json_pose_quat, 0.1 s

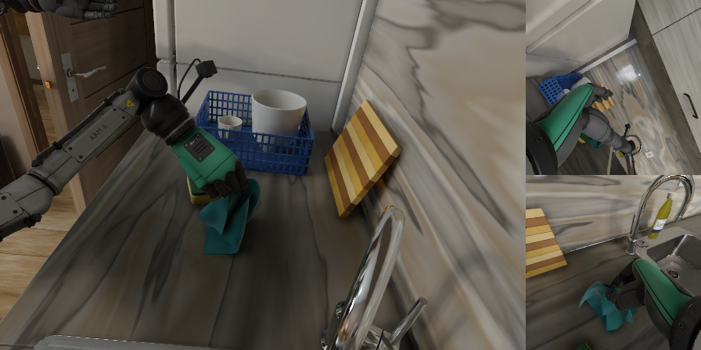R 564 -402 115, 53 -2 -85, -5 -100 0, 0, tips 17 39 123, 16 55 124, 6 45 63, -10 43 56, -22 42 51. L 509 67 368, -6 -98 17, -99 8 8, 96, tips 15 12 123, 21 -106 124, 4 -106 125, -13 -107 122, -28 -104 102. Camera 232 -758 462, 62 56 -55, 72 -69 11
{"right": {"position": [0.564, -0.402, 0.115], "rotation": [0.005, 0.960, -0.026, 0.277], "gripper": 0.000, "thumb": [0.017, 0.039, 0.123], "index": [0.016, 0.055, 0.124], "middle": [0.006, 0.045, 0.063], "ring": [-0.010, 0.043, 0.056], "little": [-0.022, 0.042, 0.051]}, "left": {"position": [0.509, 0.067, 0.368], "rotation": [0.578, 0.457, -0.452, 0.502], "gripper": 0.096, "thumb": [0.015, 0.012, 0.123], "index": [0.021, -0.106, 0.124], "middle": [0.004, -0.106, 0.125], "ring": [-0.013, -0.107, 0.122], "little": [-0.028, -0.104, 0.102]}}

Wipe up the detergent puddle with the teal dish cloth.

{"right": {"thumb": [0.019, 0.064, 0.111], "index": [0.021, 0.031, 0.112], "ring": [-0.011, 0.043, 0.056], "little": [-0.022, 0.041, 0.052]}}
